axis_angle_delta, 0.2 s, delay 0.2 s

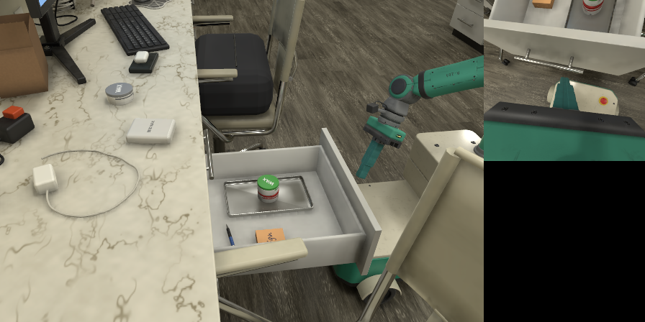R 94 74 76, 40 26 -88, 11 -97 -23, 0. Camera 573 919 837, -10 -78 -62, -99 13 0

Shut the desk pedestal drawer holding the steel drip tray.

position: 3.3 0.0 -2.0; rotation: -0.71 -0.09 0.70 0.3
